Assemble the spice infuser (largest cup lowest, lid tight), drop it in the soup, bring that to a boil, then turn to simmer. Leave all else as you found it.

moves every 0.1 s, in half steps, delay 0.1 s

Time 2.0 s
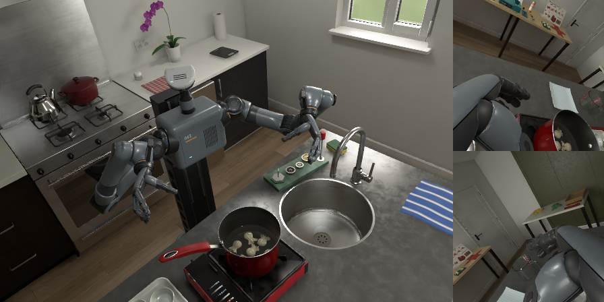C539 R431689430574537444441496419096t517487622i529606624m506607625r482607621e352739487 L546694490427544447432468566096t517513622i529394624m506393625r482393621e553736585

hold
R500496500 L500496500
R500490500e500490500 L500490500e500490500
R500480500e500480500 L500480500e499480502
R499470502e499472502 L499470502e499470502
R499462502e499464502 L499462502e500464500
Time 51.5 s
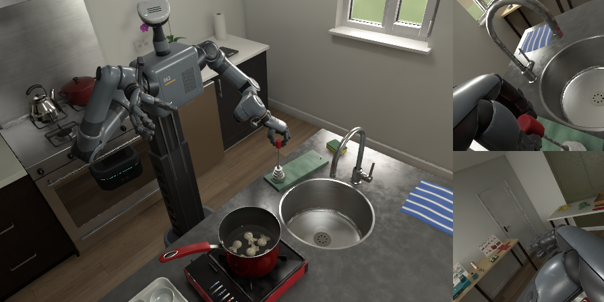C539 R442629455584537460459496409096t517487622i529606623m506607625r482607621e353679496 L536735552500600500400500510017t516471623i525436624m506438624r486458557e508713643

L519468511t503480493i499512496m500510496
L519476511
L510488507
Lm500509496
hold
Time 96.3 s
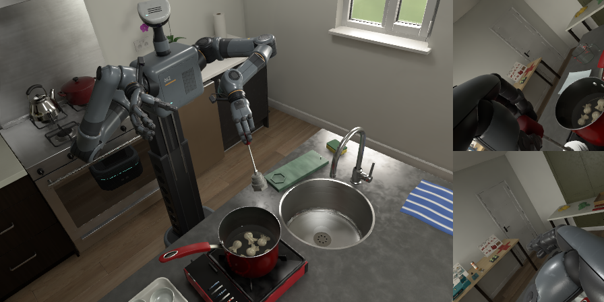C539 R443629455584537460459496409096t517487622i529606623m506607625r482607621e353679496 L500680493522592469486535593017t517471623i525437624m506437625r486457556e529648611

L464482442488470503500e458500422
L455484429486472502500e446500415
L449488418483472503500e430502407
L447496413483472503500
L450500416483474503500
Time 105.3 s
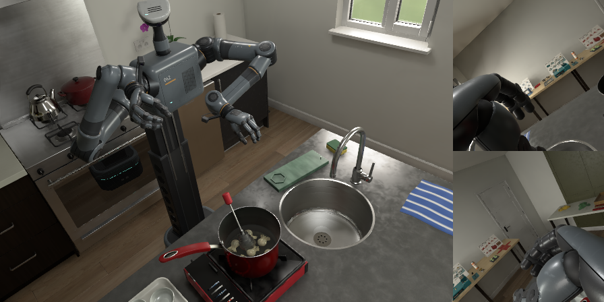C539 R443629456584537460459496409028t517525623i526569625m506569624r487540567e353679496 L505700517540584463437554555050t517487623i527421624m506420625r487460567e530656615

L504500502500498500500
hold
L498500499
hold
R505504504502498501500
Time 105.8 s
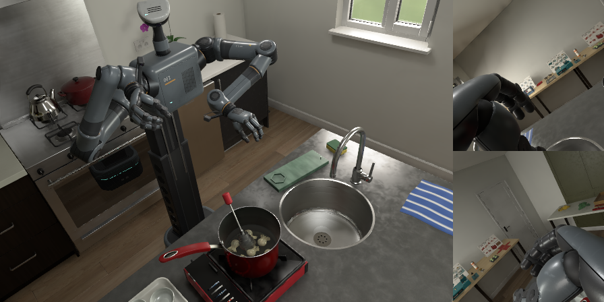C539 R442629455584537460459496409028t517525623i526569625m506569624r487540567e353679496 L506700519540584464436554554050t517487623i527421624m506420625r487460567e531656616

R512514508504494502500
R524530511510488502500e495504502
R536548518516482503500e491502505
R543564526523476503500e488502508
R549576537530470500500e486504511
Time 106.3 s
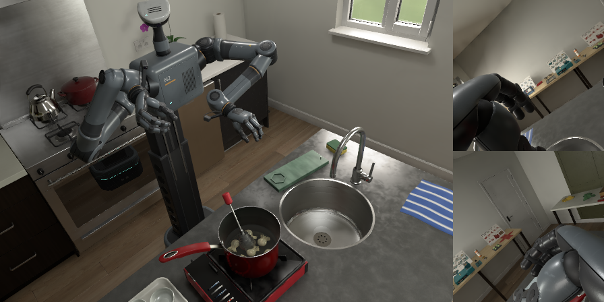C539 R449637459587542473469504405028t517525623i526569625m506569624r487540567e351679497 L506700519540584464436554554050t517487623i527421624m506420625r487460567e531656616

R551588549539468500500e479504513
R547594561547468499500e478502514
R544598568557468495500e475502517
R537596574565470492500e474502519
R528590574575476490500e471502520
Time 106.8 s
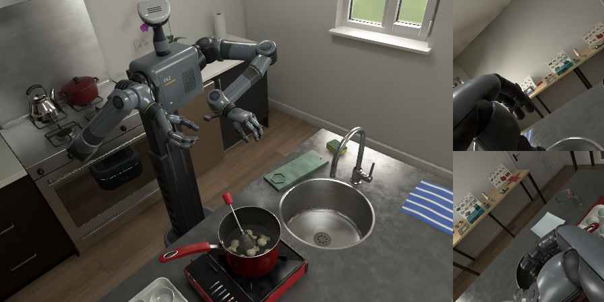C539 R461659474590543513494539408028t517525623i526569625m506569624r487540567e347680500 L506700519540584464436554554050t517487623i527421624m506420625r487460567e531656616

R520580568584484487500e471500522
R512572558590494485500e470498524
R506564540594504485500e467496525
R500560520600516488500e467492525
R492564494601528490500e468492527
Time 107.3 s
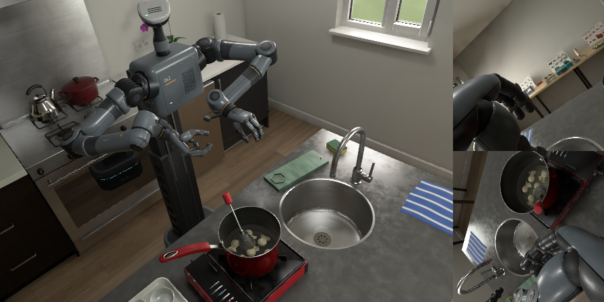C539 R466680492591501541512595471028t517525623i526569625m506569624r487540567e337679507 L506700519540584464436554554050t517487623i527421624m506420625r487460567e531656616

R485574469599538494500e471494526
R474586449595548498500e471492526
R461602439591554503500e471488526
R448618435584558509500e473486525
R434630436578560513500e477486523
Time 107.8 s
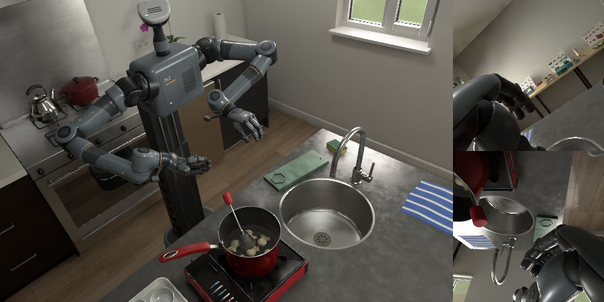C539 R459703479598482488522584550028t517525623i526569625m506569624r487540567e330676514 L506700519540584464436554554050t517487623i527421624m506420625r487460567e531656616

R420636444571560517500e479486522
R409638457564558520500e480484520
R404632470556554523500e484484517
R405620482547548521500e488486512
R412602491539540520500e488488512
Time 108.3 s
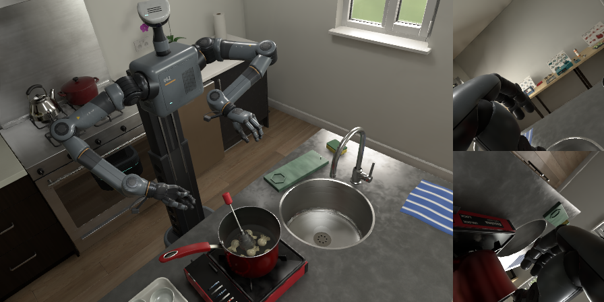C539 R435741465577520439546550574028t517525623i526569625m506569624r487540567e325672519 L506700519540584464436554554050t517487623i527421624m506420625r487460567e531656616

R423584501531532518500e492490508
R439562504522526514500e492488508
R459538504513518510500
R479518504506508505500
hold
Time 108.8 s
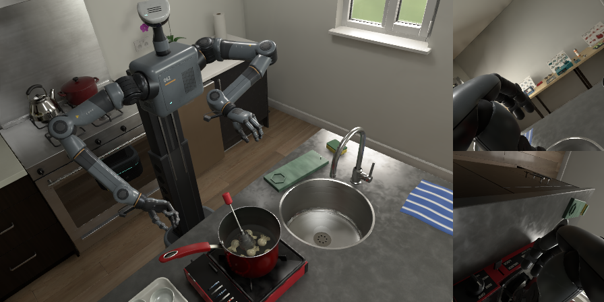C539 R418759465557543430558540571028t517525623i526569625m506569624r487540567e324671521 L506700519540584464436554554050t517487623i527421624m506420625r487460567e531656616

hold
R503500499
hold
R503506497
R509516489497500497500
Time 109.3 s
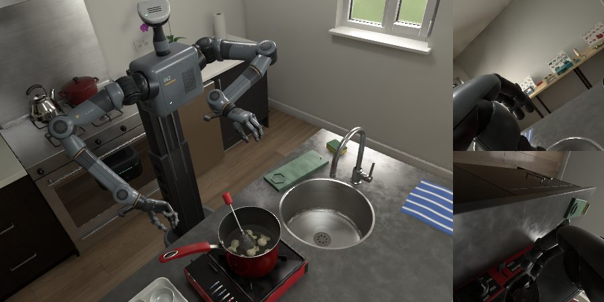C539 R418760465556544430558540571028t517525623i526569625m506569624r487540567e324671521 L506700519540584464436554554050t517487623i527421624m506420625r487460567e531656616

R521532477492500492500
R533552465487502490500
R541564457486502487500
R544570456484500486500
R544568456484500486500
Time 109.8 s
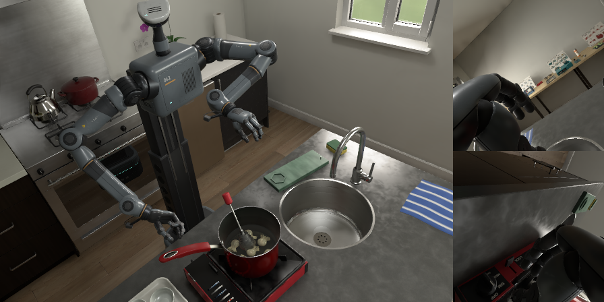C539 R426772456559532426562541567028t517525623i526569625m506569624r487540567e333694522 L506700519540584464436554554050t517487623i527421624m506420625r487460567e531656616

R540564459486502487500
R533552466489502491500
R522536479494500495500
R512520488495500496500
hold
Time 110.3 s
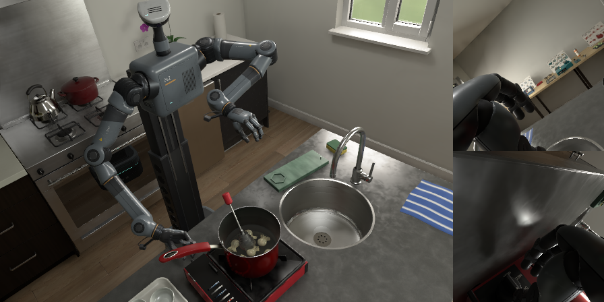C539 R435785448562518423566542563028t517525623i526569625m506569624r487540567e346709523 L507700519540584464436554554050t517487623i527421624m506420625r487460567e531656616

R500502500
hold
hold
R509502489
R519504478
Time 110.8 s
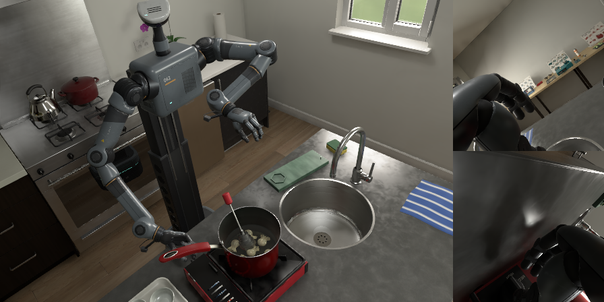C539 R435787447562517423566542562028t517525623i526569625m506569624r487540567e349710522 L506700519540584464436554554050t517487623i527421624m506420625r487460567e531656616

R520504474
R516504479
R509502491
hold
Rt500502500i500497500m500498500
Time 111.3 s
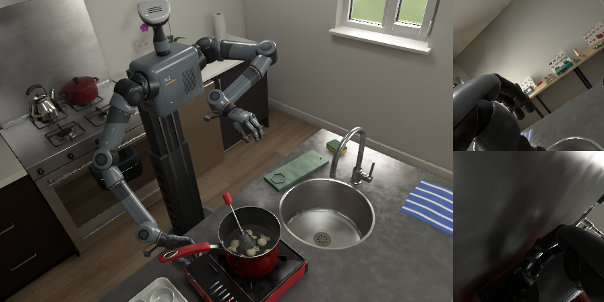C539 R439788442562517423566542562028t517524623i526569625m506569624r487540567e353711519 L507700519540584464436554554050t517487623i527421624m506420625r487460567e531656616

Rt500504500i500495500m500495500
R501500498t500504500
Rt500499500i500495500m500495500
Ri500495500m500495500
Ri500495500m500499500
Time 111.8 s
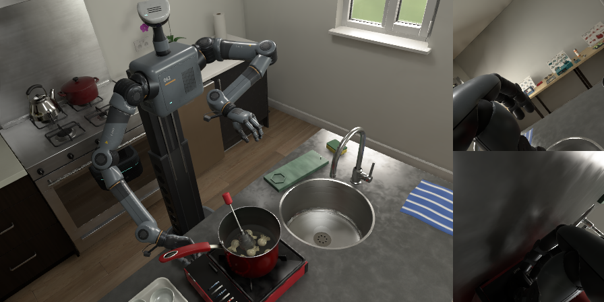C539 R439788442562517423566542562021t517526623i525563625m506564625r487540567e353711519 L506700519540584464436554554050t517487623i527421624m506420625r487460567e531656616

Ri500495500m500501500
Ri500495500
Rt500505499i500497499m500497499
Rt501518495i499492496m500490496r500500498
Rt503529490i499486494m500485494r500500497
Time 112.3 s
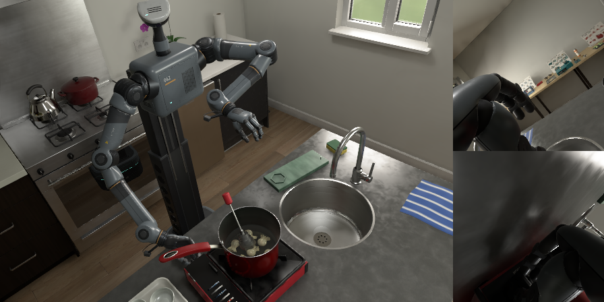C539 R439788442562517423566541562019t517526623i525559625m506563625r487540567e353711519 L506700519540584464436554554050t517487623i527421624m506420625r487460567e531656616

Rt504533487i499484493m500483492r500500497
Rr500500497
Rr500500497
Rr500500497
Rr500500497
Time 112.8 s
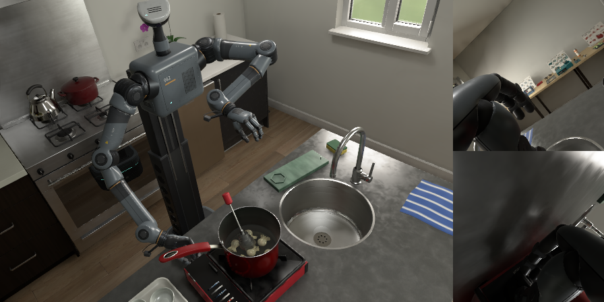C539 R439788442562517423566541562017t516527623i524557624m506563625r487540561e353711519 L506700519540584464436554554050t517487623i527421624m506420625r487460567e531656616

hold
R501500498498500504500r500501497
R501500498490498513500
R501500498482494525500
R501498498473492536500r500501499
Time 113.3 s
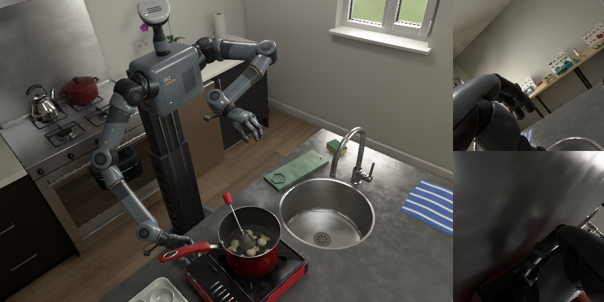C539 R439788442561517423563548561017t516527623i524557624m506563625r487541558e353711519 L506700519540584464436554554050t517487623i527421624m506420625r487460567e531656616

R501498498465488548500
R503498499465486554500
R506500501468486558500t506532488i498481493m500491497r500501499
R506500501469484559500
R506500501469482559500e530424419
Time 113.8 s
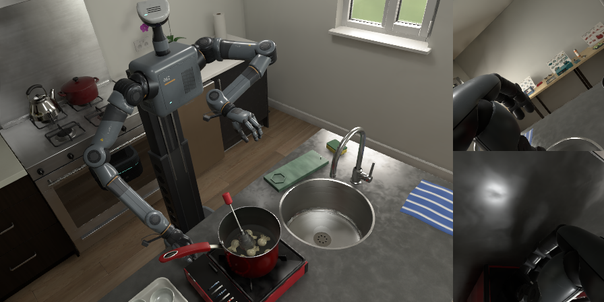C539 R438787442560522423521589541011t516530623i525559625m506554623r486543556e350699509 L506700519540584464436554554050t517487623i527421624m506420625r487460567e531656616

R507500499468482556500 L505502498
R507502499468482556500
R508502497468482558500m500489493
R506502496469480559500
R506502496469480559500
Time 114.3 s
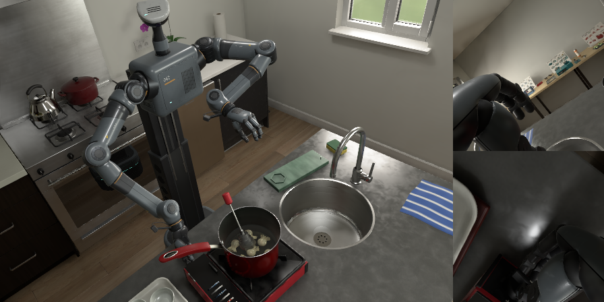C539 R438786442560527425469595509011t516531623i525561626m506557624r486543556e361689497 L506700520540584464436554554050t517487623i527421624m506420625r487460567e531656616

R506502496467482555500
R506502496463482554500
R506502496463480554500
R507502499462482551500
R507502499458482549500
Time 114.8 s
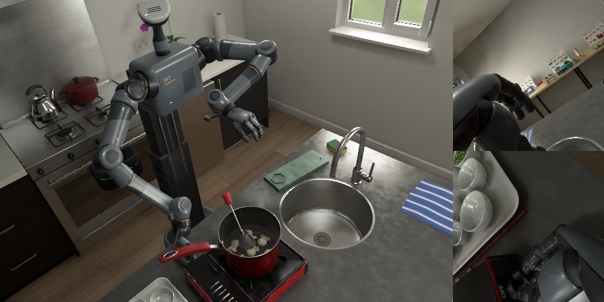C539 R439786442560528425434571474010t514532623i525559625m506558624r486543556e369692495 L506700519540584464436554554050t517487623i527421624m506420625r487460567e531656616

R504500500456484548500 L501500498
R506500501459484547500 L502500501
R506498501465486539500 L502500501
R509498500474490528500
R509496500486494516500t503526488i498477491m500485493e521508503
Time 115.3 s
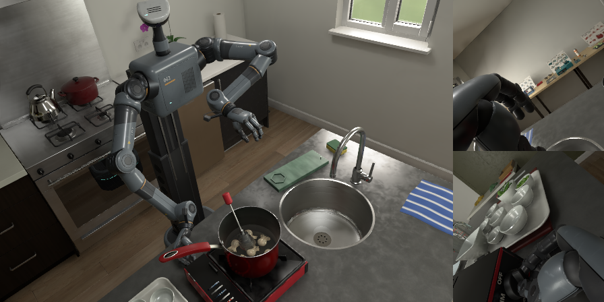C539 R438787442560525424420524445003t518537622i524558625m506555623r486543556e380702499 L506700519540584464436554554050t517487623i527421624m506420625r487460567e531656616

Re511498496
Ri498478491m500487494
R509496500497498501500
hold
hold
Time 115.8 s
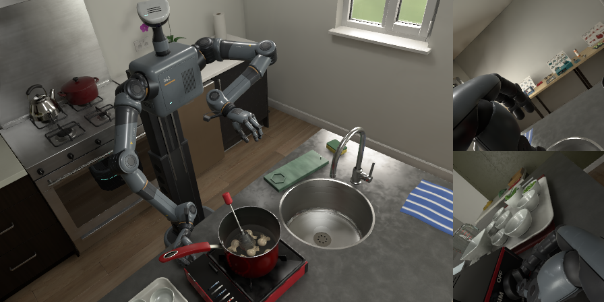C539 R438787442560524424420521444003t518536622i524558626m506553623r486543556e381702499 L506700519540584464436554554050t517487623i527421624m506420625r487460567e531656616

R507496499504500495500t501521492i499483493m500491495
R503498499509502489500t500507498i500494499m500497499
R503498499515504485500t500499500i500501500m500501500
R504498500520506480500i500502500m500501500
R503498497521506478500t501499499i500502499m500501499
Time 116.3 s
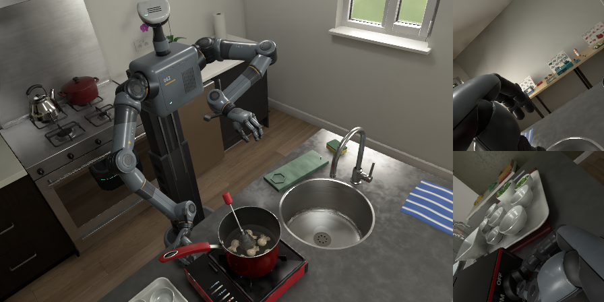C539 R438787442560526424421535449007t517535622i525559626m506556624r486543556e378699497 L506700519540584464436554554050t517487623i527421624m506420625r487460567e531656617

R503500499517506481500t501498500i500502500m500501499
R503500499512504488500t501494500i501506499m500506499r500499502
R501500498508504492500t500490501i501508499m500509500r500499505
R501500498504502495500t500488502i501505499m500508500r500499505
Rt500488502m500504501r500499505
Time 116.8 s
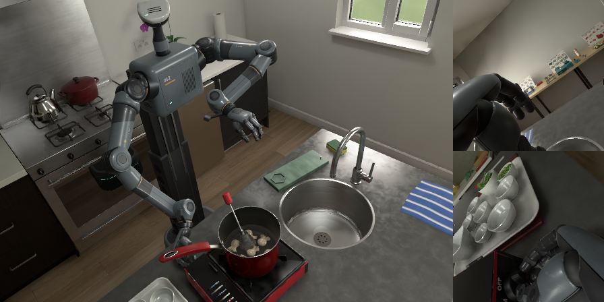C539 R438787442560527425424548457018t517531622i525566625m506564624r487542559e376697496 L506700519540584464436554554050t517487623i527421624m506420625r487460567e531656617

Rt500489502r500499505 L501500498
R502502501t500500501r500499505
Rt500506500i500499500m500499500 L500500500
hold
Rt500505499
